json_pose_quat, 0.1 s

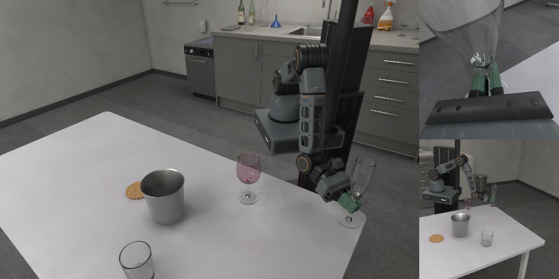R 56 580 831, -32 92 -22, 94 33 1, 7. Camera 501 1118 1433, -6 -85 -52, -99 11 -6
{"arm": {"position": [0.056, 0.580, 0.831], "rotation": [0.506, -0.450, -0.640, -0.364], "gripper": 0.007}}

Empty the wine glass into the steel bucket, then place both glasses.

{"arm": {"position": [0.077, 0.552, 0.847], "rotation": [0.504, -0.453, -0.638, -0.366], "gripper": 0.000}}
